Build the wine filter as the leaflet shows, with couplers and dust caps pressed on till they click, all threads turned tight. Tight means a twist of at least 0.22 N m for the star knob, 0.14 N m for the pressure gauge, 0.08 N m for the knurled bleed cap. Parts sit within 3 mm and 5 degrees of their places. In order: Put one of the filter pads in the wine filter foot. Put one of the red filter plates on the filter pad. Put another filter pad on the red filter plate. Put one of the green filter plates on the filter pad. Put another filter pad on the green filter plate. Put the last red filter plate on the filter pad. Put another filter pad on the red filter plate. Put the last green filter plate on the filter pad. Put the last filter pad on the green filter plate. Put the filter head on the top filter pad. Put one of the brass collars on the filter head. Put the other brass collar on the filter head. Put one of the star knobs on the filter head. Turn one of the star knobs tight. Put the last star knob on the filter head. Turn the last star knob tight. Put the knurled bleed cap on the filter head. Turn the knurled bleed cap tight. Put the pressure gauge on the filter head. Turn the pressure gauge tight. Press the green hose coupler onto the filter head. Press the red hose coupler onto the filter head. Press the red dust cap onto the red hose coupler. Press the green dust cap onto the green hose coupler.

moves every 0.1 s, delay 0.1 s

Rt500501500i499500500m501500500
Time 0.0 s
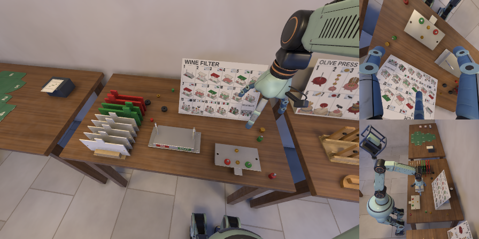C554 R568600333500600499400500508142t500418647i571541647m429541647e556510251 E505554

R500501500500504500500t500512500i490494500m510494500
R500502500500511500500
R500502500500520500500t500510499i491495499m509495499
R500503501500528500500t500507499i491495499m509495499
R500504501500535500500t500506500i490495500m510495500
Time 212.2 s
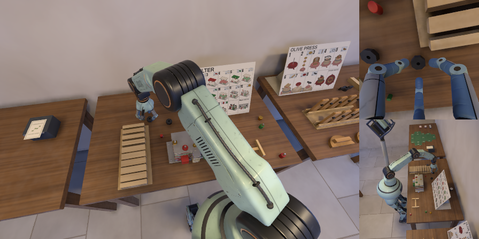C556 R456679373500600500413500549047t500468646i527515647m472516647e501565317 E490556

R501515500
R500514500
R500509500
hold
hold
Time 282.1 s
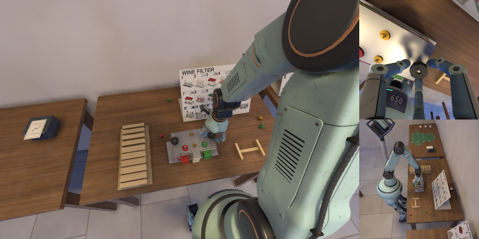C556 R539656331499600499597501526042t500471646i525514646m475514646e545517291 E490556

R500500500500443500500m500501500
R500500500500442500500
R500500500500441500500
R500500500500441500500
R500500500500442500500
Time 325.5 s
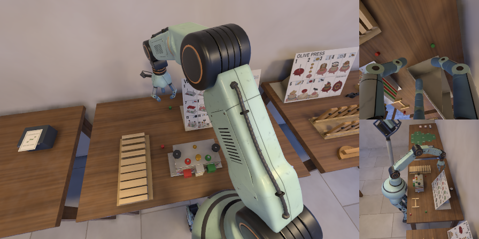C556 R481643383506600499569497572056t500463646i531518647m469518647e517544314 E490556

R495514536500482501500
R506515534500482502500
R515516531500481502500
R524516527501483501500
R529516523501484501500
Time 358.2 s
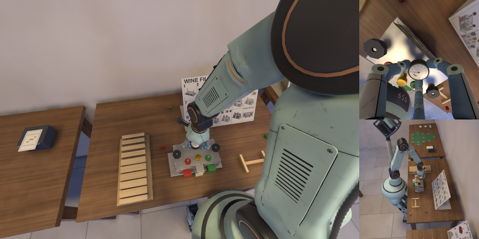C556 R519653318500600501590499544037t500473646i523511646m476513646e538513282 E490556

Rt500503499i495500499m503495499
Rt500499500i501501500m499500500
Rt500497500i502502500m497501500
Rt500497500i502502500m496502500
Rm497501500
hold
Ri502502500
R500498500t500505501i495500501m504498501
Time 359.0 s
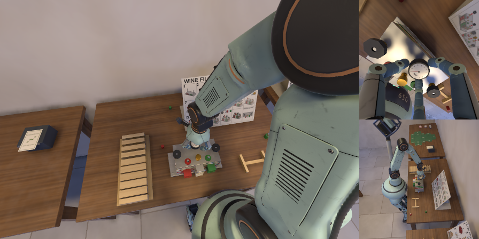C556 R519653318500600501590499544046t500469646i527513646m472515646e538513282 E490556

R501488501500498500500t500509501i495499501m508496501
R505478503500494500500t500504500i495499500m504499500
R518479508500485500500t500499499i495497499m505498500
R532484514500477500500t500507497i491495496m507496497
R541492518499472499500t500509497i490494496m509495496
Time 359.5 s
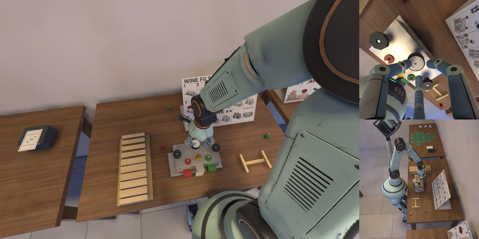C556 R523646320500600501584500554036t500473647i522513647m478513647e542511276 E490556

R547498520499469498500t500503500i500500501m501500500
R549503519500468499500t500500501i499500500m502499500
R550506518500467499500t500505499i492496497m508495497
R551509517500466498500t500501500i499499500m501499500
R550511515500467498500t500498501i505503502m495503502
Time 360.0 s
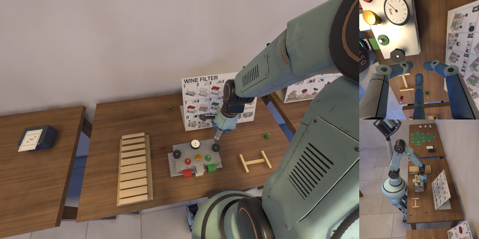C556 R548645330499600500541500591020t500479645i514508644m486509644e550511280 E490556

R550512514500466499500
R550512513500466499500
R550513512500467498500m498501501
R550514511500467498500
R550514510500468499500
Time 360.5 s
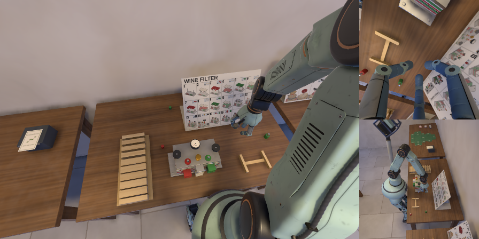C556 R575651338499600500479500598028t500478646i519511646m481511646e561517291 E490556

R551514509500468499500
R551515509500467499500
R551515509500467499500
R551515509500468499500
R548515508500469499500
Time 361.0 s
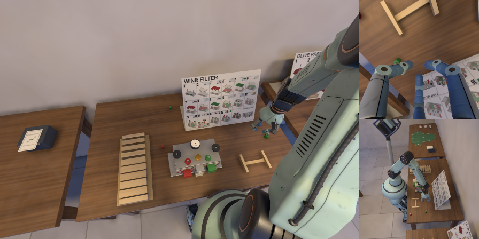C556 R602659343499600499426500568029t500477646i519511646m481511647e576526300 E490556

R541516507501472499500
R533517506501474499500
R521515504500480498500
R511513502500485499500
R504508501500492499500
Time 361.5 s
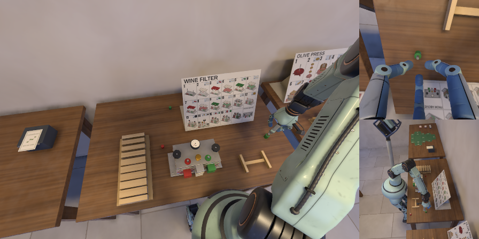C556 R622667346500600500403500524029t500477646i519511646m481511647e589536305 E490556

hold
hold
hold
R498508499
R497517498501499500500
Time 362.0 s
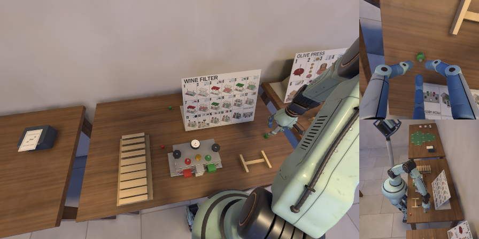C556 R624669347500600500402501517029t500477646i519511646m481511647e590537306 E490556

R498519498
R499517499
R499515500
R499513500
R500507500
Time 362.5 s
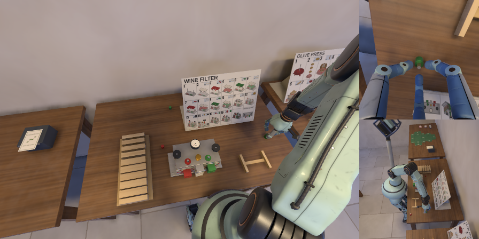C556 R623678346500600500401500516029t500477646i519511646m481511647e592542310 E490556

R500503500
hold
Rt500504500i497498500m504497500
hold
Rt500504500i496498500m504497500
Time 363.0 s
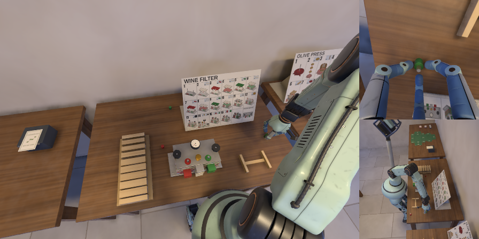C556 R623680346501600501401500516027t500478646i519511646m481511647e593544310 E490556

Rt500504500i496498500m505498500
Rt500504500i496498500m505498500
Rt500504500i496498500m505498500
Rt500504500i496498500m505497500
Rt500504500i496497500
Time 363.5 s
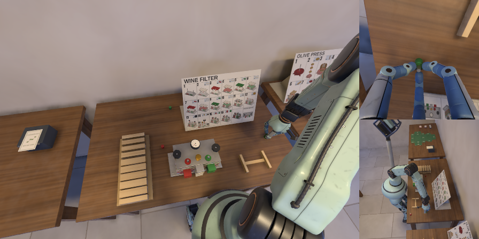C556 R623680346501600501401500516013t500485646i513508646m488507647e593544310 E490556

Rt500501500i499499500m502499499
Rt500505497i493496496m508495495
Rt500509495i489493493m513492492
Rt500510495i488493492m513492492
hold
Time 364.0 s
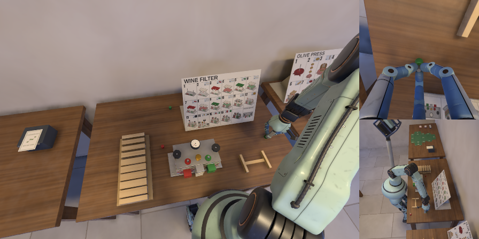C556 R623680346501600501401500516005t500488646i509505646m492505646e593544310 E490556

hold
hold
hold
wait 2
R492486498
R484471495
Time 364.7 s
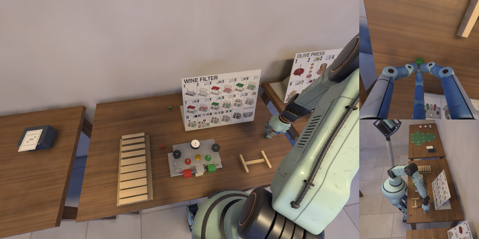C556 R622680346500600500401500517005t500488646i509505645m492505646e593544310 E490556

R476464493
R470463491t500510495m512492492
R469462491t500512494i487492492m514491491
R471462491499500501500t500513493i485491490m516490489
R472461491
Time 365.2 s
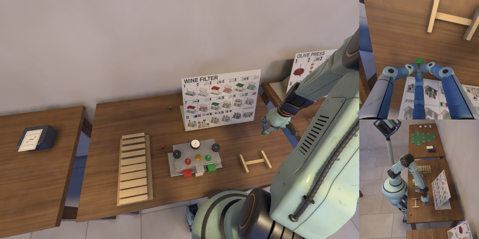C556 R608660342501600501401501516004t500489646i509505645m492505646e580528301 E490556

R473462491
R477469493
R483477494
R491488497
hold
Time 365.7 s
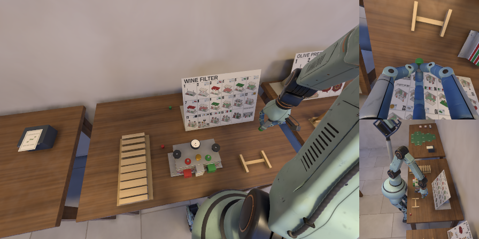C556 R596643337501600500401501516004t500489646i509505645m492505646e568516287 E490556

hold
hold
hold
B499503500
B496509500
B493516500
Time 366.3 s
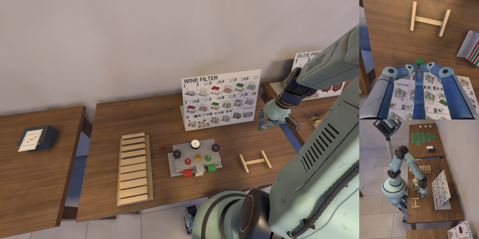C556 R595643337500600500401500516004t500489646i509505645m492505646e567516286 E490556

B491521500
B489526500
B486530500
B485533500
B485534500
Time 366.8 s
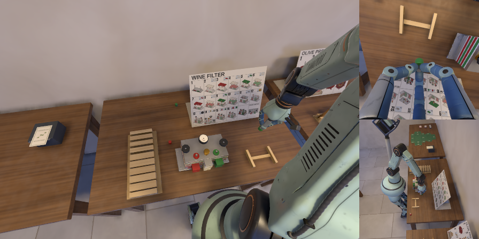C556 R595643337500600500401500516004t500489646i509505645m492505646e567516286 E490556

B485534500
B486533500
Rt500513492m515489489 B487531500
B488528500
B490523500
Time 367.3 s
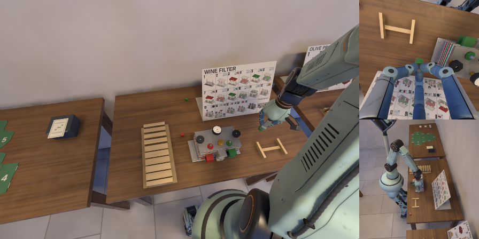C556 R596643337500600500401500516004t500489645i509505645m492505646e567515286 E490556

B492518500
B494512500
hold
hold
hold
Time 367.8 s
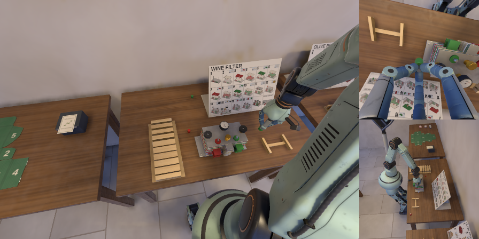C556 R596643338500600500401500516004t500489645i509505645m492505646e568515287 E490556

hold
hold
hold
hold
R491494497
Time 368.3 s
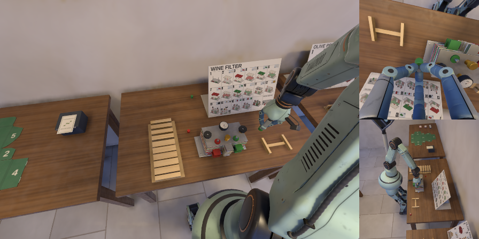C556 R596643337500600500401500516004t500489645i509505645m492505646e567515286 E490556

R479489493
R467492488
R460500486
R460507487
R463510490
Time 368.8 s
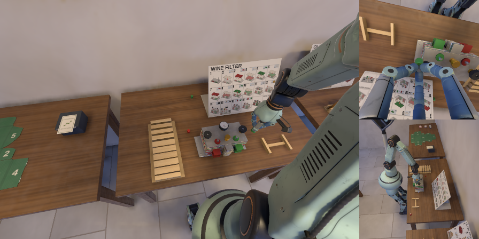C556 R583640333501600500401501516004t500489645i509505645m492505646e561512280 E490556

R472510494
R480509497
R490506499
R497502500500500501500
hold
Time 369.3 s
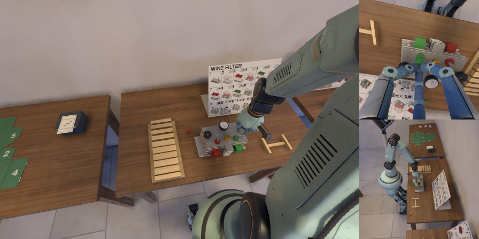C556 R569645329501600500401501516004t500489645i509505645m492505646e556512280 E490556

hold
R500501500
R499503499502500500500
R499505499503500500500
R499505498503500500500
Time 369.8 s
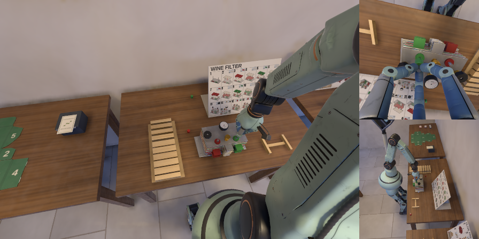C556 R569646329500600501401500517004t500489645i509505645m492505646e556512280 E490556

R499505499
R499504500
hold
R500501501
R499501502
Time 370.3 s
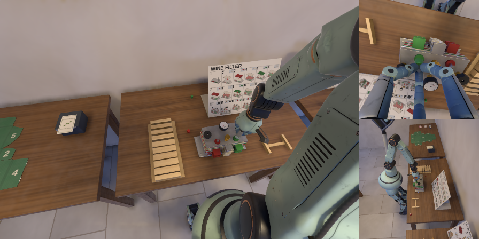C556 R568648329500600504401499517004t500489645i509505645m492505646e557512281 E490556

R499502502
hold
R500502499
R501503499
R501505499
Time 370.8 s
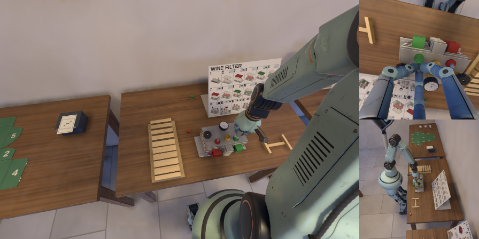C556 R568649329500600504401499517004t500489645i509505645m492505646e557512282 E490556

R500506500
R500506500
R500505500
R500504500
R500500500
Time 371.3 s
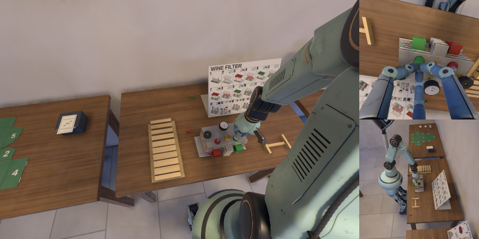C556 R568651329500600504401499517004t500489645i509505645m492505645e557513285 E490556

hold
hold
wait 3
R500503500t500516491i483489488m518487486
R500506500t500520488i478486483m523485481
R500508500t500521488i477486483m524484481
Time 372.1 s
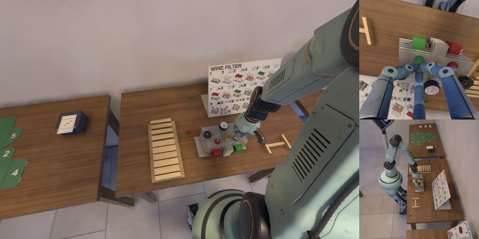C556 R568651330500600504401499517004t500489645i509505645m492504645e557514285 E490556

R500510499t500520488i476486481m525486480
R500510499
hold
hold
R500504499
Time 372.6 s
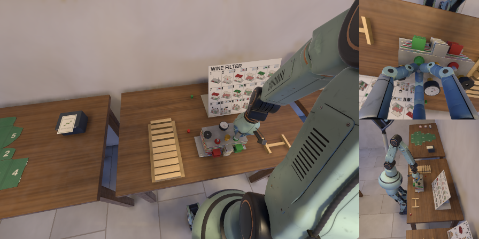C556 R568652330500600504401499517003t500489645i508505644m493504645e557514285 E490556

R500500499
R501499499
hold
hold
R500499500m525484479
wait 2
Rt500510495i487492492m514492491
Rt500501500i499500500m501500500
Rt500498500i502501500m498501500
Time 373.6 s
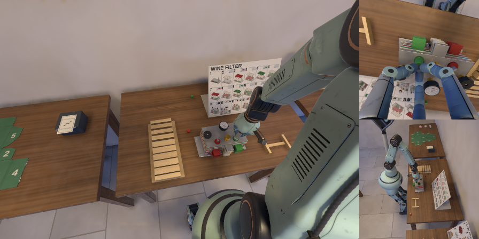C556 R568652329500600504401499517004t500489645i509505645m493505645e557514285 E490556

Rt500497499
Rt500498499
hold
R502493499t500494501i506504500m491505500
R505482499500501500500t500493501i508504501
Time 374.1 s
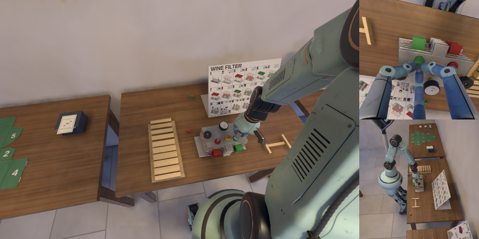C556 R568651329500600504401499517009t500486645i511506645m490506646e557514285 E490556

R517482498500502500500m492504501
R534492496500503500500t500497501i504502501
R546503496500504500500t500498501
R551509497499505500500i501501501
R552511497499505500500
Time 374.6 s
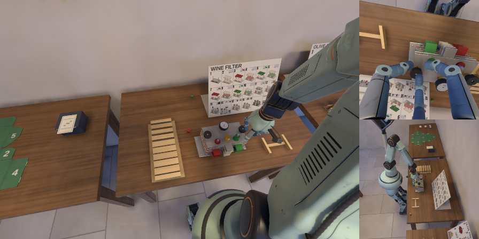C556 R581646328500600504402499521027t500478646i518510646m481511646e561512280 E490556

R550512497499504500500
R550513497499504499500
R550514498499504499500
R550514499500504499500
R551514499500504499500
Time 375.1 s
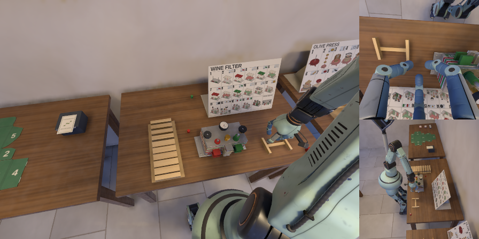C556 R609653327499600502404498529028t500478647i519511647m481511646e577519288 E490556

R550513499499505499500
R549512499499505499500
R550512499499504499500
R550512500500504499500
R550512500500505499500
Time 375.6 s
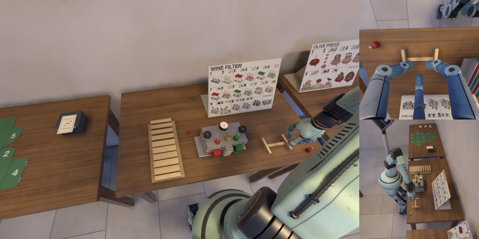C556 R637660326499600501407499537028t500478647i519511647m481511646e595529292 E490556

R550511499499505499500
R549510499499505499500
R546510500500504499500
R540510499500504499500
R531511499500505500500
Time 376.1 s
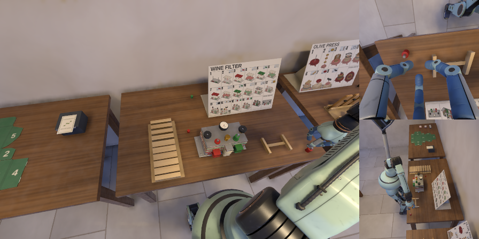C556 R663666326499600500411499545028t500478647i519511647m481511646e611543293 E490556

R518508500500504500500
R508504500
hold
hold
R498508500500500499500
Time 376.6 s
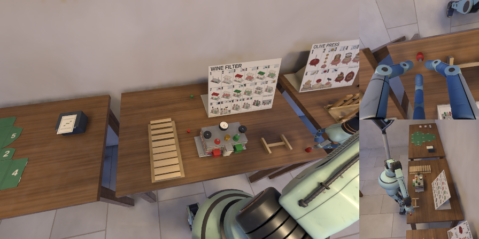C556 R673669326499600500413499549028t500478647i519511647m481511646e616549293 E490556

R497517500
R498519500500500499500
R499516500
R499515500
R500513500
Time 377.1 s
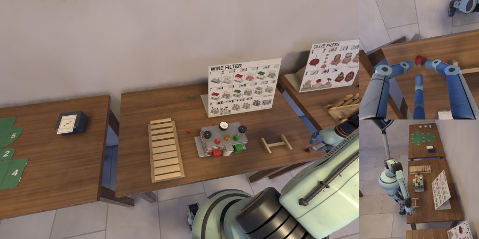C556 R672677326500600500413500549028t500478647i519511647m481511646e618553295 E490556

R500508500
hold
hold
Rt500505500i496497500m504498500
hold
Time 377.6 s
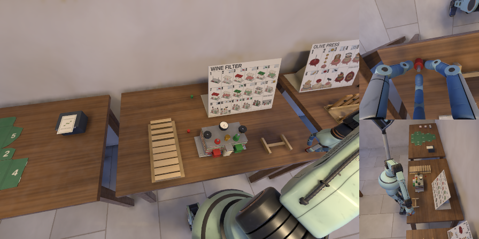C556 R672680326500600500413500549028t500478647i519511647m481511646e619555296 E490556

Rt500505500i495497500m504498500
Rt500505500i495497500m504498500
Rt500505500i495497500m504498500
Rt500505500i495497500m504497500
Rt500504500i496498500m504497500
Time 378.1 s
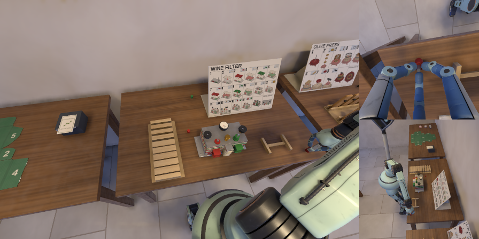C556 R672680326500600500413500549012t500487647i512507647m487508647e619555296 E490556

Rt500501500i498499499m501499500
Rt500506497i491495495m508496496
Rt500512494i485491490m514492491
Rt500514492i482490488m518490488
hold
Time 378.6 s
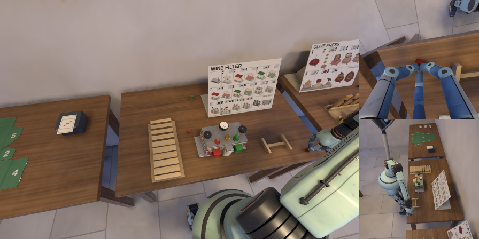C556 R672680326500600500413500549005t500490646i508505646m490506646e619555296 E490556

hold
hold
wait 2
R486490499
R472480499
R461476498
